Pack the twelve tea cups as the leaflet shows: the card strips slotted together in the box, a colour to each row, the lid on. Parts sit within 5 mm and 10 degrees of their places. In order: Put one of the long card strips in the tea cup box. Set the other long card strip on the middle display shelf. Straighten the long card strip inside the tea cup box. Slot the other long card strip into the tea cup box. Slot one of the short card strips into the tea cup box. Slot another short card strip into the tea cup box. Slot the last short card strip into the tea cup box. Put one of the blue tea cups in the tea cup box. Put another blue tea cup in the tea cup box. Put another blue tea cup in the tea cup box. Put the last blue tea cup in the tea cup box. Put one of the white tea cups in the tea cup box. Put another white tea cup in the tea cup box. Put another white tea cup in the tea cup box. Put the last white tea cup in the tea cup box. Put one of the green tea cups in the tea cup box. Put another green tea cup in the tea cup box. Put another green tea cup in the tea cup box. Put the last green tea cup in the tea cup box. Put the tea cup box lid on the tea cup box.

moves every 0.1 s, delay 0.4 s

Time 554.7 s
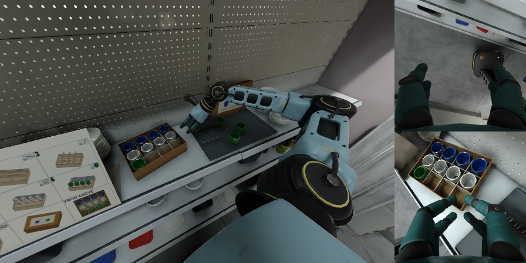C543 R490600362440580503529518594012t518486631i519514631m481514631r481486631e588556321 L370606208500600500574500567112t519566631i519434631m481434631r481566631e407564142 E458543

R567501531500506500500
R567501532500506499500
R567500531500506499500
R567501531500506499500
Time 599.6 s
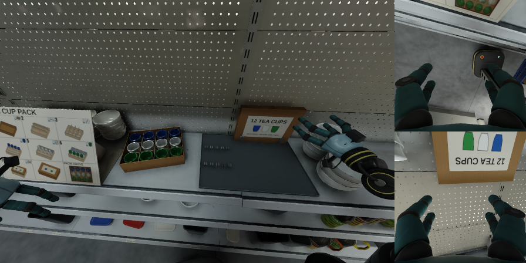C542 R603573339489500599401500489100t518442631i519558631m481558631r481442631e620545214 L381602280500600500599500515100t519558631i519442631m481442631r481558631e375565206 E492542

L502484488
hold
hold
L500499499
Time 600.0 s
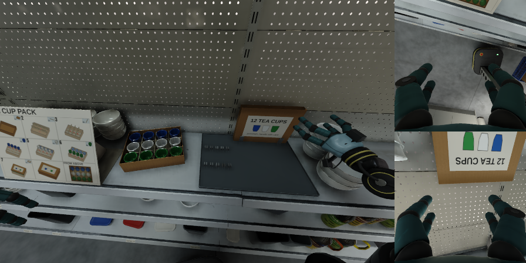C542 R603572339489500599401500489100t518442631i519558631m481558631r481442631e620544214 L382588272500600501599500515100t519558631i519442631m481442631r481558631e376564202 E492542

hold
hold
hold
L501491494e501494495
L502482487e502489492
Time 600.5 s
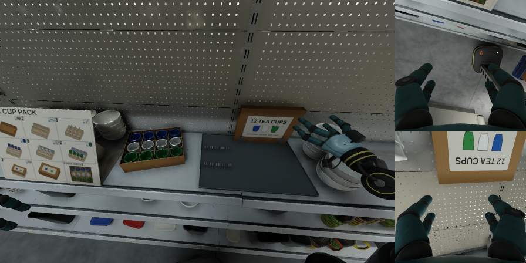C542 R603573339489500599401500489100t518442631i519558631m481558631r481442631e620545215 L382586269500600500599500515100t519558631i519442631m481442631r481558631e377563200 E492542

Re500502498 L503471480e505478483
Re500503498 L504464475e508470478
L505461473e511465477
L505462474e513465476
Re500498501 L504468478e513470480
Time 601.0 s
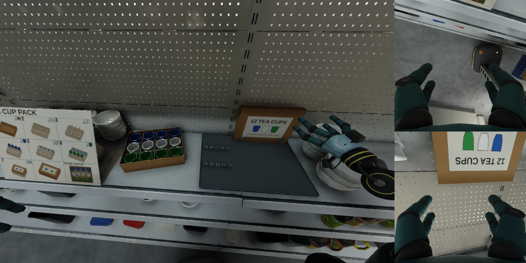C542 R603573339489500599401500489100t518442631i519558631m481558631r481442631e620544214 L383583267500600500599500515100t519558631i519442631m481442631r481558631e377562199 E492542

L503474483e511476485
L502483490e507484492
hold
L500497498
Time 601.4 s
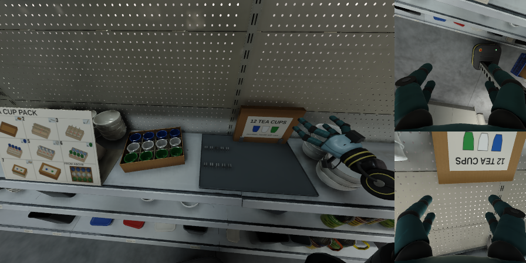C542 R603573339489499599401500489100t518442631i519558631m481558631r481442631e620545215 L384572260500600500599500515100t519558631i519442631m481442631r481558631e380553192 E492542

hold
hold
hold
hold
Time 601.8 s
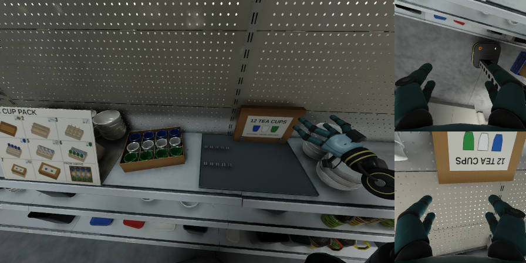C542 R603573339489499599401500489100t518442631i519558631m481558631r481442631e620544215 L385566256500600500599500515100t519558631i519442631m481442631r481558631e383546189 E492542

hold
hold
L499501500
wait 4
L502500503501500499500
L505502512503500497500
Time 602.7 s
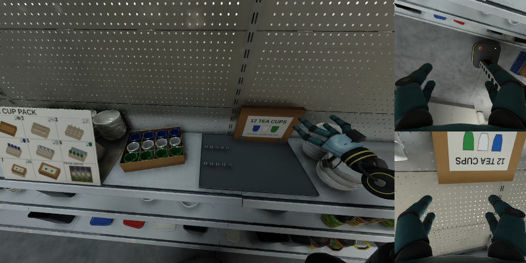C542 R603573339489500599401500489100t518442631i519558631m481558631r481442631e620544215 L384566256500600500599500515100t519558631i519442631m481442631r481558631e383546188 E492542

L511505527506500493500
L520508544510500488500
L531510560513500482500
L544511575516499476500
L558509586517497469500
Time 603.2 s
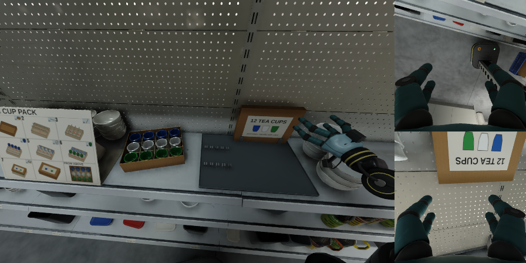C542 R603573339489500599401500489100t518442631i519558631m481558631r481442631e620544215 L385566258502600501599498515100t519558631i519442631m481442631r481558631e382546189 E492542

L574506594516495463500
L589500599513492456500
L603495600508489451500e492522580
Re500498501 L615489598501486446500e500522585
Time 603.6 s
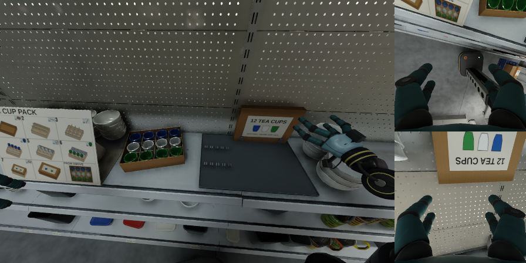C542 R603573339489500599401500489100t518442631i519558631m481558631r481442631e620544215 L395570277521597514596477514100t519558631i519442631m481442631r481558631e378547198 E492542

L624486592494484443500e510521588
L630484585486482442500e521521589
Re500502499 L632486577479481443500e532520588
L632490568472480445500e544521587
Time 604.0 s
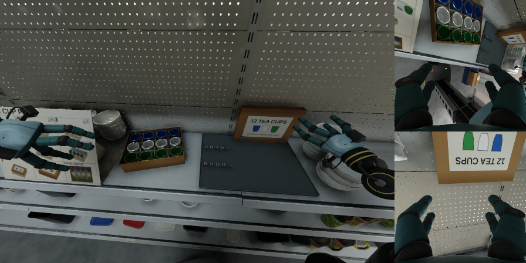C542 R603573339489500599401500489100t518442631i519558631m481558631r481442631e620545215 L424570309559576528575436516100t519558631i519442631m481442631r481558631e372553220 E492542

L630498557467480449500e553522580
L627507546464480453500e561519573
L621515534462480458500e569518565
L614523522462481464500
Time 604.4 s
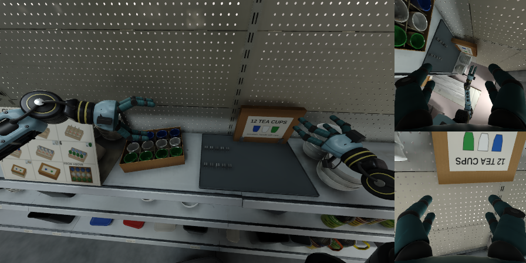C542 R603573339490500599401500490100t518442631i519558631m481558631r481442631e620544214 L464565336588535533521410539100t519558631i519442631m481442631r481558631e377560249 E492542

L605528511464482469500
L596531500467483474500e574511536
L584531491471483478500e570507527
L572529485475485482500e565504520
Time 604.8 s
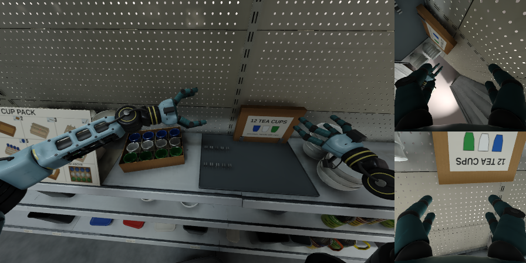C542 R603573339490500599401500490100t518442631i519558631m481558631r481442631e619544214 L504565352590504543470435569100t519558631i519442631m481442631r481558631e395565274 E492542

L559526482479487486500e557503513
L547522481483489489500e550500509
L535517483487491492500e540500505
L524512486491493494500e529499503
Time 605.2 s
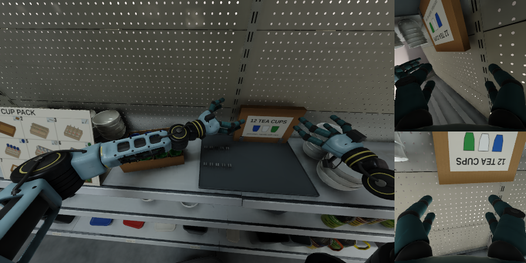C542 R603573339489500599401500489100t518442631i519558631m481558631r481442631e619544214 L533574354581497558443474578100t519558631i519442631m481442631r481558631e417570286 E492542

L514507490
hold
hold
hold
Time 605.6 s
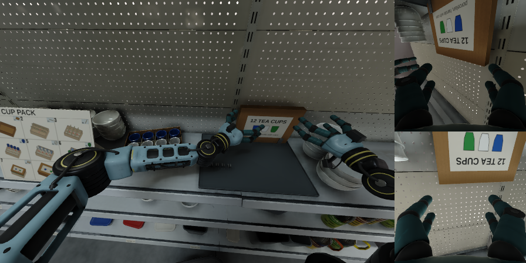C542 R603573339489500599401500489100t518442631i519558631m481558631r481442631e619544214 L548581349574499567433496574100t519558631i519442631m481442631r481558631e433571290 E492542

hold
hold
hold
hold
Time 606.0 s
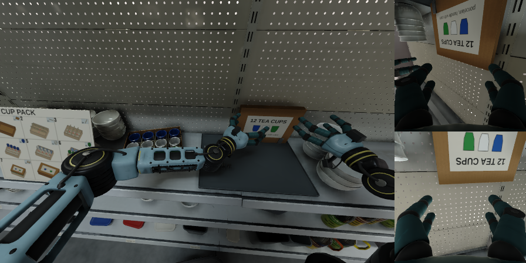C542 R603573339489500599401500489100t518442631i519558631m481558631r481442631e619544214 L551583347572500569431500572100t519558631i519442631m481442631r481558631e437571290 E492542

L499498498
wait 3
R500510505 L499508501
R501522511 L500518505
R502537519 L500529509500499500500
R502548526 L501535513
R502556530499499500500 L501537517
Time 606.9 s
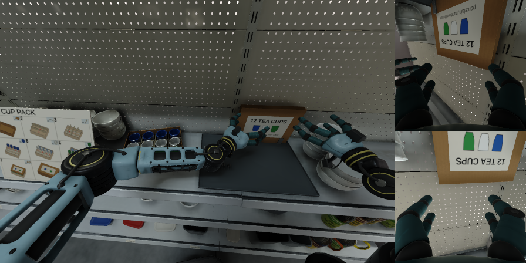C542 R603573339489500599401500489100t518442631i519558631m481558631r481442631e619544214 L551582347572500569431500572100t519558631i519442631m481442631r481558631e437570290 E492542

R503558533 L502536519500499500500e518522491
R502552535 L501530523
R502541538 L501523524
R502526536 L500515524
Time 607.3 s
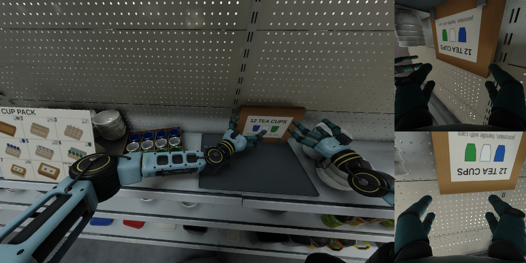C542 R604582345489499599401500489100t518442631i519558631m481558631r481442631e623548223 L551590350572500570430500572100t519558631i519442631m481442631r481558631e439576289 E492542

R501512532 L500508521
R498504522 L502503515
R495500513 L504500509
R492499506 L507499504
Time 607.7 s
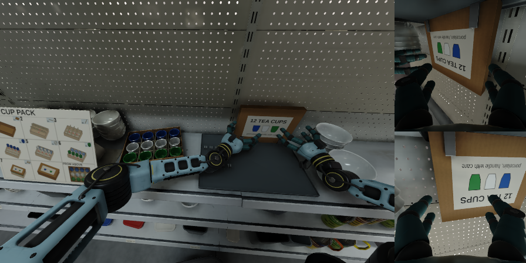C542 R604599356488500599401500488100t518442631i519558631m481558631r481442631e625554241 L552600357571500570430500571100t519558631i519442631m481442631r481558631e445583286 E492542

R490498502 L508498501
R490498500 L508499499
R492498500 L506499498
R493499499
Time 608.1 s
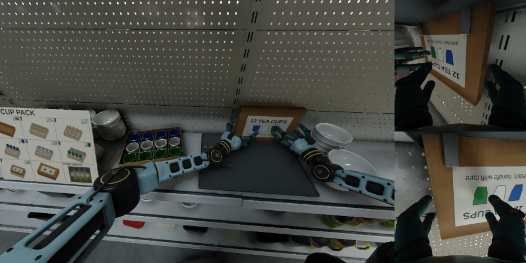C542 R604603364488500599401500488100t518442631i519558631m481558631r481442631e625557249 L553602363571500570430500571100t519558631i519442631m481442631r481558631e450585284 E492542

R495499499r500503501 L503499497
Rt500504501r500504501 Lt500496501r500496501
Rt500505501r500506502
Rt500506501 Lt500495501r500494502
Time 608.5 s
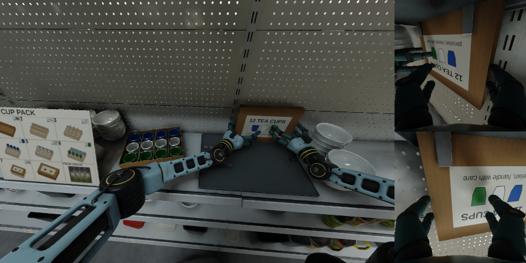C542 R602603365489500599401500489102t518440631i519558631m481558631r481439630e625557250 L555602364571500571429499571102t519560631i519442631m481442631r481560630e453584284 E492542

Rr500507502 Lt500494501
R497497499t500507502r500508502 L501497497r500493502
R497489499 L501488497r500493502
R496477499t500507502r500508502 L501476496t500494502r500493502
R495463497t500508502r500509502 L500462495r500492502
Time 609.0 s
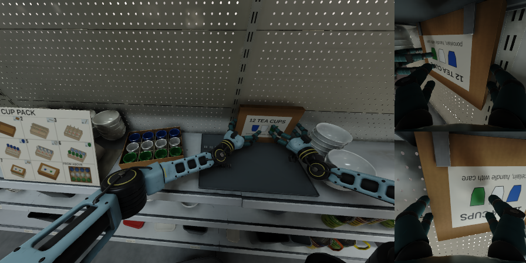C542 R602603365489500599401500489103t518439630i519558631m481558631r481439630e625557251 L556602364570500571429499570103t518561630i519442631m481442631r481561630e454584284 E492542

R492454496498499500500 L497452493498501500500t500493502r500492502
R479455492492499500500r500509502 L483454488491501500500r500491502e470452519
R463463488485497500500t500508501r500509502 L468462482484500500500e455444517
R448472485479495500500r500509502 L454475478478498500500t500493502e447441512
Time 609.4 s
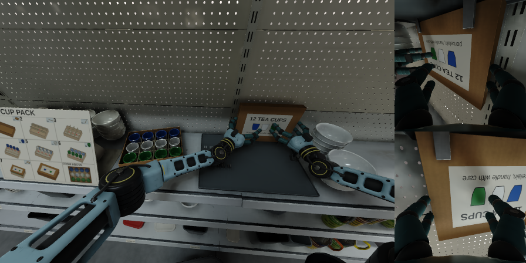C542 R602599365489501599401500489102t519440631i519558631m481558631r481440631e625557249 L555599364570500571429500570102t518560630i519442631m481442631r481560631e453583284 E492542

R438481484477493500500e500483497 L446484477475497500500e447442505
R434487484475491501500t500505501e497472510 L444490479475496501500
R434491485475490501500 L445492482474495501500
R436494487475488502500t500505502 L447493485475493502500
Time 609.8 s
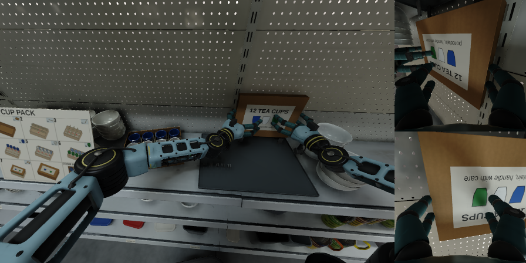C542 R597587363490510599401498490099t519443631i519558631m481558631r481442631e625553242 L549586361569507572428507569100t518558631i519442631m481442631r481558631e444571290 E492542

R436495489475488503500r500506501 L448494487475492502500
R438495490475487504500 L448495489475492503500t501495501
R439495491476487505500 L449496491475491504500
R441495492476487507500 L450497493476491505500e487444476
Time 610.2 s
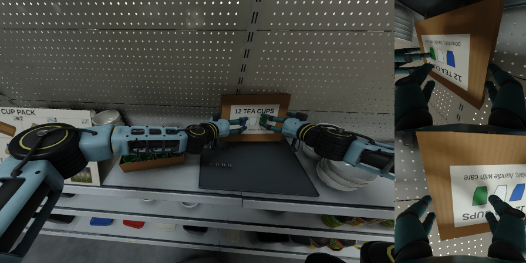C542 R579583359484535592401494485100t519443631i519558631m481558631r481443631e625545243 L532583356565526572424524560099t518557632i519442631m481442631r481558631e428553291 E492542

R443495493476487508500e484573556 L451497494476491506500e493446475
R444496494476487508500 L451497496476490507500t500495501
R444496496477487508500 L451497498476490507500
R443496498477487509500 L451498498477491507500t499495500
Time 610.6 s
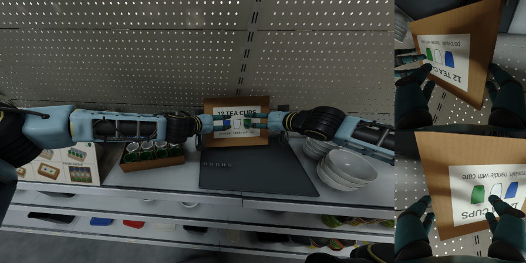C542 R561582357473557578404486477101t519441631i519558631m481558631r481442631e625547253 L515582353556547569417535543100t519558631i519442631m481442631r481558631e418538285 E492542

R443496500477488509500t500507501 L451500498477492507500
R443496502477489510500 L451501499476492508500
R444496503477490510500 L451501499476493508500
R444497504477491510500r500506501 L452502500475493509500e496509503
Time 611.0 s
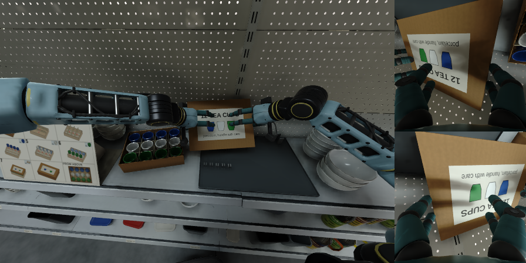C542 R545582355459571557409471471100t519442631i519558631m481558631r481442631e618568270 L499582352544567560410537524100t519558631i519442631m481442631r481558631e414523278 E492542

R444498506477492510500 L451502501475494509500t500494502r500492502e501508505
R444499508477493510500 L450503502475495508500e505509508
R443500509476494510500t500506501 L449503502475495508500
R442501511476495510500r500506502 L448503504475496508500t500493502r500491502
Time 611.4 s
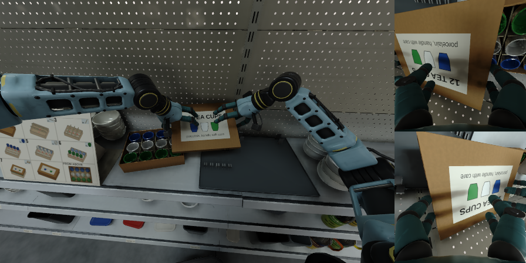C542 R529581356447578533416455471100t519442631i519558631m481558631r481442631e605575286 L483583352532583545406533506101t518559630i519442631m481442631r481559631e410524276 E492542

R441502512476495509500 L447503504475496507500
R439503513476496508500 L446503505475497506500r500491502
R438504513477497507500 L444503505476497505500
R433505510483498506500 L440504504482498504500r500491502
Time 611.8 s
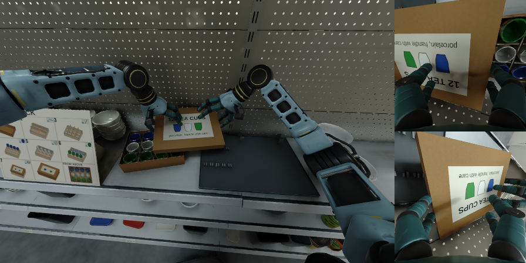C542 R512581358437578508423440479100t519442631i519558631m481558631r481442631e589575299 L466584353521595523403523492101t518559631i519442631m481442631r481559631e410526277 E492542

R431506506490499505500 L438507503489499503500t500493502e512518511
R436513502 L443514501
R447520500t500507502 L453520499498500501500r500490502
R465524498 L471524498
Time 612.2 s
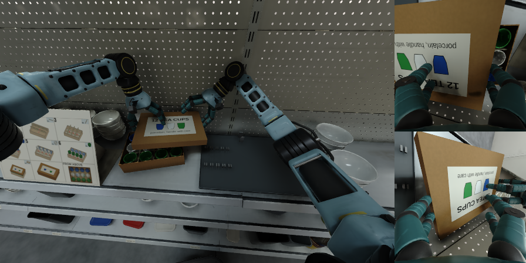C542 R497582362432573487428431490100t519442631i519558631m481558631r481441631e568571307 L450585355514599501402514484100t518558631i519442631m481442631r481559631e415532282 E492542

R480524498r500508501 L487524499
R491518498 L498518499t501492501
R496510498 Lr500489502
Rr500509502
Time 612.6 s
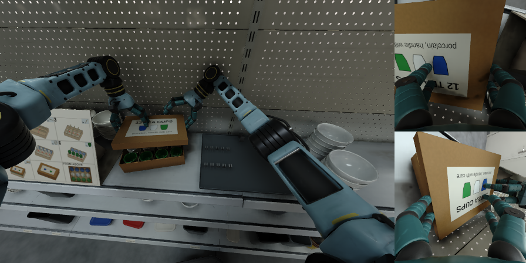C542 R476586365431569480430429496101t519441631i519558631m481558631r481441631e550564308 L430590356512599491402510482101t518559631i519442631m481442631r481559631e417537284 E492542

Rt501508502
hold
Rt500509502 Lr500489502
Lt500492502
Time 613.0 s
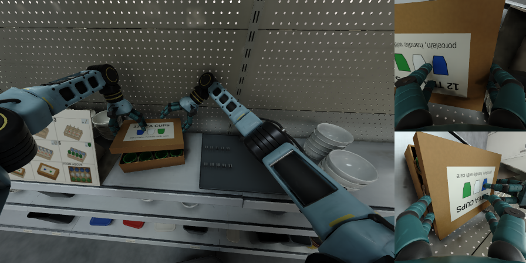C542 R473592365431569480430429496101t519441631i519558631m481558631r481441631e546565307 L427595356511599491402509482100t519558631i519442631m481442631r481559631e415540284 E492542

hold
Rr500510502 Lt499492502
L504500497
Rt500510502
hold
R499499497 L505500498r500489502
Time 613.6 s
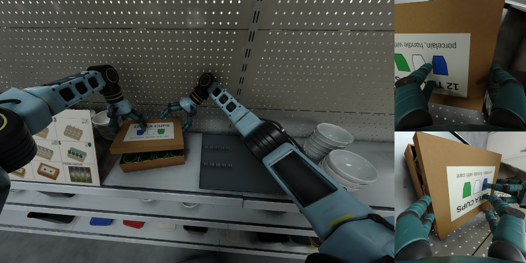C542 R473592365431569480430429496101t519441631i519558631m481558631r481441631e546565307 L427595356511599491402509482100t519558631i519442631m481442631r481558631e415540284 E492542

R502500497 L508501498
R505502497499501501500r500509502 L511503499500501499500t500492501r500488502
R504505497 L511506499
R502509497t500509502 L509509498
R499512497r500509502 L506513498
R498514497r500509503 L505515498
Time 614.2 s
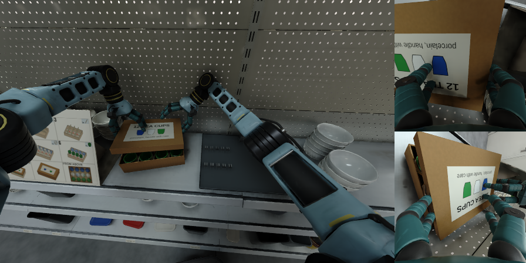C542 R474592365431569481430429496100t519442631i519558631m481558631r481442631e546566307 L427596356511599491402509482100t518558631i519442631m481442631r481558631e415540284 E492542

R497514497 L504514497t501493502
R497511496 L504512496
R495507493t500508502 L503507494
R493503490 L501503492r500489502
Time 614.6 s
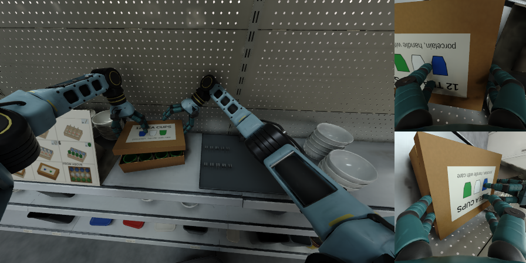C542 R475594365431570480429429496100t519442631i519558631m481558631r481442631e547567307 L429598357511599491402509482100t518558631i519442631m481442631r481558631e415541284 E492542

R492501489 L500501491
R492500489r500509501 L499500490t500493501e493496496
R493500489502501503500 L500501490502501499500e490494494
R493502488504501503500 L500502489504500500500
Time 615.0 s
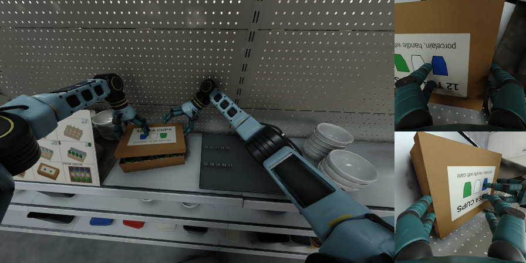C542 R475598365431570480429429497100t519442631i519558631m481558631r481442632e548569307 L428602356511599491402509482100t519558631i519442631m481442631r481558631e414543284 E492542

R494503487505500503500 L500503488505500500500
R494503486506500503500 L501503488506500500500
R494503486506500503500e513513497 L501503488506500500500
R495503487506500503500 L502504489506500500500
